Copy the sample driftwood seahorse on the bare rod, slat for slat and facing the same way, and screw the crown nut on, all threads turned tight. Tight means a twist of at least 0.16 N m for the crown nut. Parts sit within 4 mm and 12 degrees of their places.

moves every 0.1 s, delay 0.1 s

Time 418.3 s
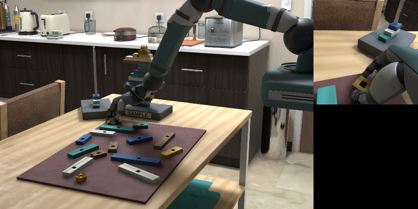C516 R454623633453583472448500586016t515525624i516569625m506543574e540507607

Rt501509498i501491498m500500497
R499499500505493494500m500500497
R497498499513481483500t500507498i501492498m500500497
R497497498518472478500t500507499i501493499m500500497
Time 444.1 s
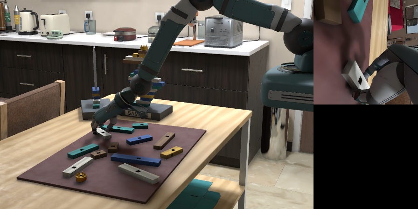C516 R449623602473583549412499452012t516527624i515565625m506544571e536505586

Rt500509498i501490498m500500497
R500500500t500507498i501493498m500500497
Rt500505499i501495499m500500497
Rt500503499i501496499
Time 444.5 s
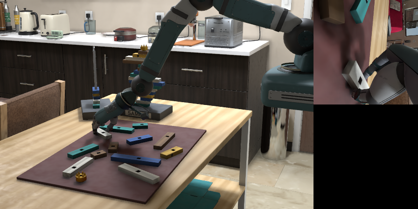C516 R449623602472582550413499451013t516526624i515565625m506544567e536505586

Rt500501500i500499500m500500501
Rt500499500i500501500
Rt500497500i500503500m500500502
Rt500496500i500505500
hold
Rt500499500i500503500m500500502
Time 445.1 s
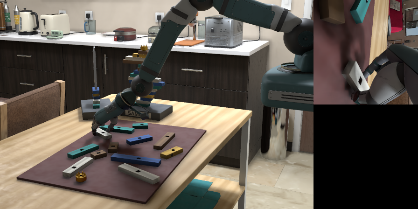C516 R449623602472582550413499451020t515522624i516570626m506544568e536505586

Rm500500504
Rm500500505
Rm500499503
Rm500500502
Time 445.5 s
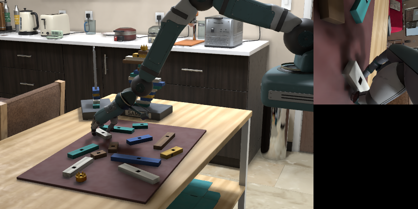C516 R449623602472582550413499451020t515522624i516572626m506543572e536505586

hold
Rm500501501
R501500500501499500500
R504500496504496503500
R507501492508492506500
R508502491511491507500
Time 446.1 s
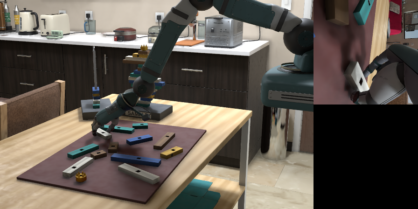C516 R450623600465577553416499446021t515522624i516572626m506544574e536504585

R508502492510491506500
R505501495506495504500
hold
hold
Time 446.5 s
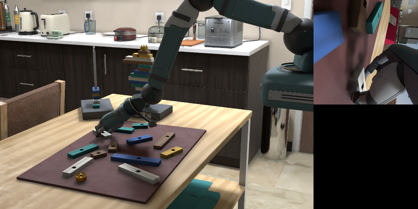C516 R452623598456569557421499439021t515522624i516572626m506544574e535505584

hold
Rt500505500i500495500
hold
Ri499495500
Rt500504500i500495500
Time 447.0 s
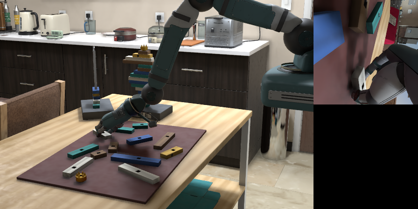C516 R452624598456570557421499439015t516526624i515568626m506544574e535505584

Rt499500500i500498500
Rt500507498i501492497m500500499
Rt501515496i502484495m500500497
Rt502521494i503480493
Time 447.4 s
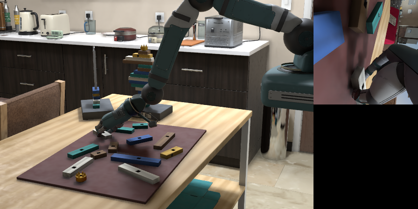C516 R452624598456570557421499439012t515527624i515565625m506544573e535505584

R499494502m500500497
R496484506500501500500t502521494m500500497
R491473514500502500500m500500497
R486465522500503500500m500500497
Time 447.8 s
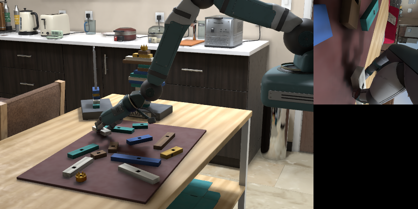C516 R450617601457569558420500441012t515527624i516564625m506544569e537501585

R481461530500504500500
R479459537500505500500m500500497
R478458540500506500500
R479457542500506500500m500500497
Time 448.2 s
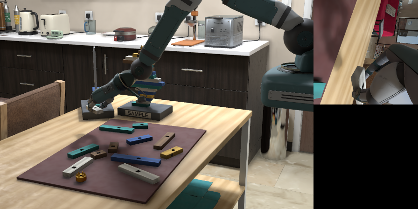C516 R442602614461569560416500446012t515527624i516564625m507544566e540495589

R481457544500506500500
R482458544500506500500
R484458545500506500500m500501498
R487458545500506500500
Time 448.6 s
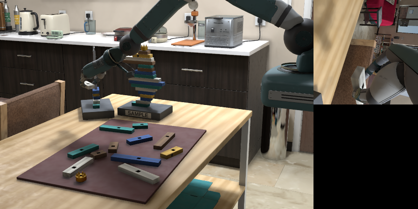C516 R434583633467570564411500454012t515527624i516564625m507544564e544492595

R490458546500506501500
R492458546501506501500
R496458547501506500500
R500458548500506500500
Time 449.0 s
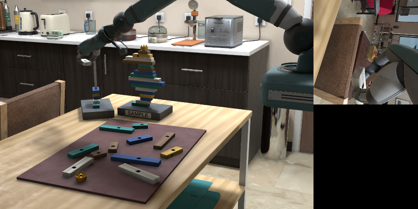C516 R430563655473569567407500463012t515527624i516564625m507545562e546492603

R504462546500506500500
R508468543500506500500
R510481536500505501500
R509495527501504501500
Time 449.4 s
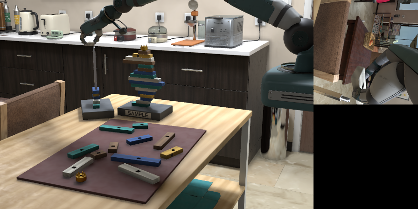C516 R432550672479570568404500470012t515527624i516564625m507545562e548494608

R506503517501502500500
R503503508
hold
hold
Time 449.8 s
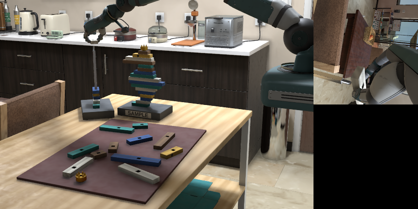C516 R434550678480569569404500473012t515527624i516564625m507545562e548495611

R500503501499501502500
R500506501499502504500
R500509501
R500511500
